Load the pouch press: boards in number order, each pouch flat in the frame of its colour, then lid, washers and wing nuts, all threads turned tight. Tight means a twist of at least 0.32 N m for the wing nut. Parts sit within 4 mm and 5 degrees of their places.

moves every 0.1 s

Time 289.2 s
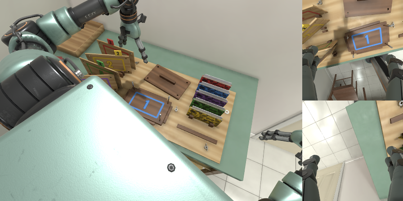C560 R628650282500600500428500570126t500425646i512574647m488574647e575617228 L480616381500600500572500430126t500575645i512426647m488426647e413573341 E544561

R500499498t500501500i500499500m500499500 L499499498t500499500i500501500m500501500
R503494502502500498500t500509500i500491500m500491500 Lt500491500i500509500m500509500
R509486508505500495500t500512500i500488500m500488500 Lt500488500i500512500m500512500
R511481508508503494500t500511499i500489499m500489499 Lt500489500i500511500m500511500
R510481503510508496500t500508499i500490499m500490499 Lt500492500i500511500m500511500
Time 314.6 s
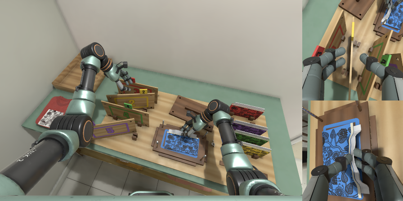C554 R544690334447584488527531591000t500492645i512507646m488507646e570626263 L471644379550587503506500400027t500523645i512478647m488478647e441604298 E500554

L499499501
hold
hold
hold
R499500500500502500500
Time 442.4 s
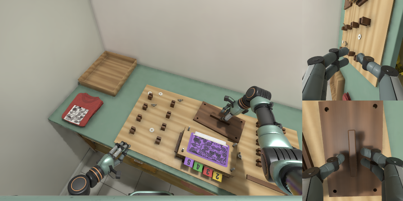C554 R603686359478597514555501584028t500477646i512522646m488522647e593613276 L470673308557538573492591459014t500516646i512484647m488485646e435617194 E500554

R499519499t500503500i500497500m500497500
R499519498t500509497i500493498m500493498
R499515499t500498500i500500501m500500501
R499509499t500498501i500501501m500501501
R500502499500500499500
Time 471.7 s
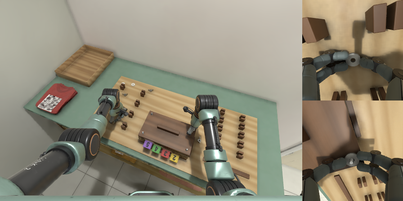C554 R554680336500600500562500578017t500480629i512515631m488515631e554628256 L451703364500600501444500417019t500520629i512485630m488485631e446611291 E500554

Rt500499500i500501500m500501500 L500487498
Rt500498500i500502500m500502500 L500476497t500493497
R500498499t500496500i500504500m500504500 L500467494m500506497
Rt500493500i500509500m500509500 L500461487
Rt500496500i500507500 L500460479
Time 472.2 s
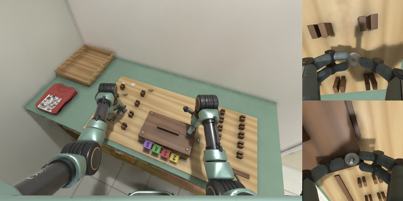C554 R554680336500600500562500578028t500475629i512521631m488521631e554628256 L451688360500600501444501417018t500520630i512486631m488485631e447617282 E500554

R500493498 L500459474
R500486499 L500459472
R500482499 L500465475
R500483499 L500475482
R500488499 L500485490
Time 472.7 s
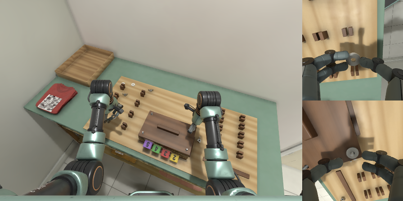C554 R555673336500600500562500578032t500475629i512524631m488524631e554628257 L451671349500600501444501417018t500520630i512486631m488485631e449624270 E500554

L500493496
hold
hold
R499499499
B500501497
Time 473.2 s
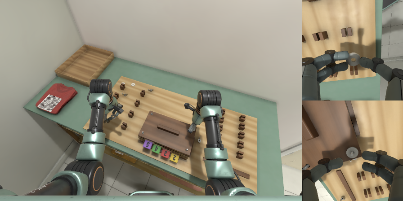C554 R554672336500600500562500578032t500475629i512524631m488524631e554628257 L451670349500600501444500417018t500520630i512486631m488485631e449624269 E500554

B500502490
B500504479
B499507469
B499509460
B499511452
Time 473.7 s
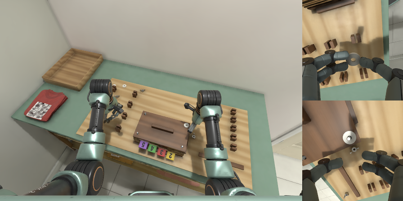C554 R554672336500600500562500578032t500475629i512524631m488524631e554628258 L451670349500600501444500417018t500520630i512486631m488485631e449624269 E500554

B500512443
B499514435
B499515431
B499517425
B500517422
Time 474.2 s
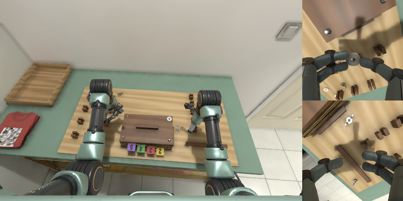C554 R554672336500600500562500578032t500475629i512524631m488524631e554628259 L451670349500600500444500417018t500520630i512486631m488485631e449624268 E500554

B500518417
B499518416
B499518416
B499518417
B500518419
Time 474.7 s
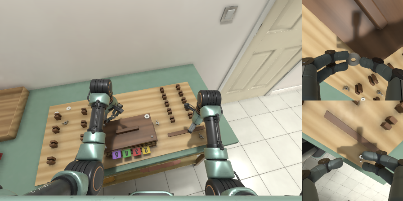C554 R554672336500600500562500578032t500475629i512524631m488524631e554628259 L451670349500600500444500417018t500520630i512486631m488485631e449624268 E500554

B500517421
B500516426
B499515432
B499513440
B499511447
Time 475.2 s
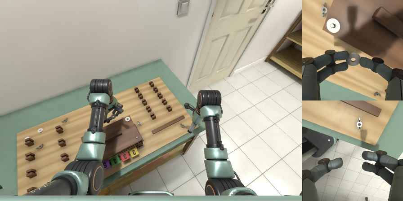C554 R554672336500600500562500578032t500475629i512524631m488524631e554628258 L451670349500600500444500417018t500520630i512486631m488485631e449624269 E500554

B499510456
B499508463
B500506474
B500503483
hold
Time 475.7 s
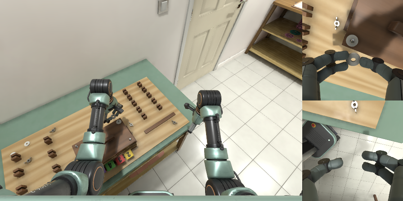C554 R554672336500600500562500578032t500475629i512524631m488524631e554628257 L451670349500600500444500417018t500520630i512486631m488485631e450624269 E500554

hold
hold
hold
hold
hold
Rt500495506i500506505m500506505
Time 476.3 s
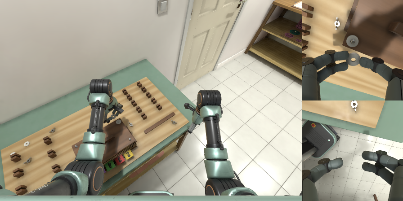C554 R554672336500600500562500578032t500474630i512524631m488524631e554628257 L451670349500600501444500417018t500520630i512486631m488485631e450624270 E500554

Rt500481514i500521514m500521514
Rt500463517i500539516m500538516
Rt500462510i500542509m500541509
Rt500470502m500528502
Rt500484498i500513498
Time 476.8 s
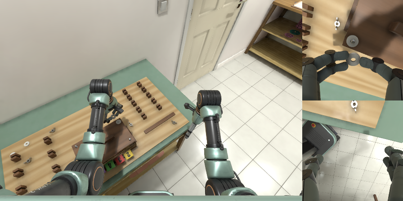C554 R554672336500600500562500578125t500429647i512571647m488572647e554628257 L451670349500600501444500417018t500520630i512486631m488485631e449624270 E500554

Ri500504499m500504499
hold
Rt500504500i500495500m500496500 L499499497
Rt500513500i500487500m500488500 L496498489500501500500
Ri500488500m500488500 L491498478500503500500
Rt500510500i500489500m500489500 L485498464500504500500
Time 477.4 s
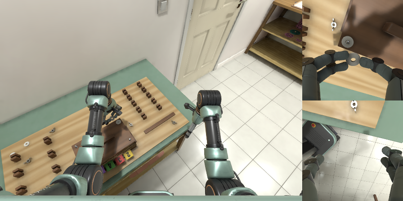C554 R554672336500600500562500578109t500436646i512562647m488563647e554628257 L449670345500600501442500418018t500520630i512486631m488485631e448625265 E500554

Rt500507500i500489500m500489500 L481498455500505500500i500504499
Rt500505500i500488500m500489500 L480498451500506500500
Rt500505500i500489500m500489500 L478498450499506500500
Rt500506500i500488500m500489500 L479498451499506500500
Rt500508500i500488500m500489500 L479499451499506500500
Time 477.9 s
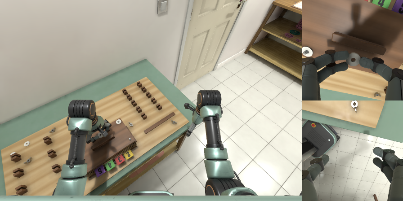C554 R554672336500600500562500578084t500445646i512546647m488547647e554628258 L439669320500600501434500425018t500520630i512486631m488485631e438630243 E500554

Rt500509500i500488500m500489500 L479499451500506500500
Rt500509500i500488500m500488500 L479499451500506500500
Rt500509500i500488500m500488500 L480500452499506500500
Rt500509500i500488500m500488500 L481500456499505500500
Rt500509500i500488500m500487500 L485499465500504500500
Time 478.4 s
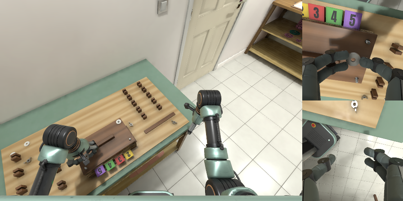C554 R554672336500600500562500578053t500459646i512528647m488530647e554628258 L428669296500600500426500432018t500520630i512486631m488485631e414623219 E500554

Rt500511500i500493500m500488500 L490499476500503500500
Rt500512500i500494500m500494500 L496500487
Rt500513500i500496500m500495500
Rt500513500 L501499499
Rt500504499i500496499m500495499
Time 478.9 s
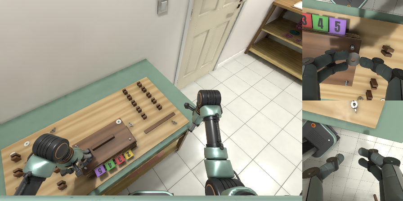C554 R554672336500600500562500578025t500476646i512519647m488518647e554628258 L425669289500600500425500434018t500520630i512486631m488485631e405617213 E500554

Rt500504500i500499500m500499500
Rt500503500
Rt500503500m500501500
R501499498
hold
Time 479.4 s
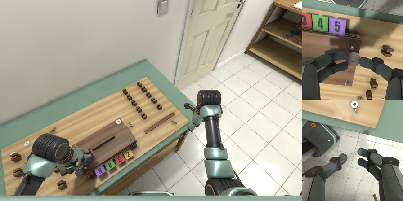C554 R554672336500600500562500578019t500481646i512518647m488517647e554628258 L425669289500600500425500434018t500520630i512486631m488485631e405617213 E500554

hold
hold
L503507497
L506514495
L506516495
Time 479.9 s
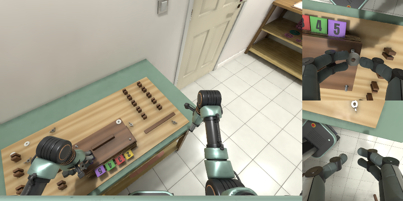C554 R555672336500600500562500578019t500481646i512518647m488517647e554628258 L427673288500600500425500434018t500520630i512486631m488485631e409619211 E500554

L504513497
L501511498
L500507499
hold
L500500499
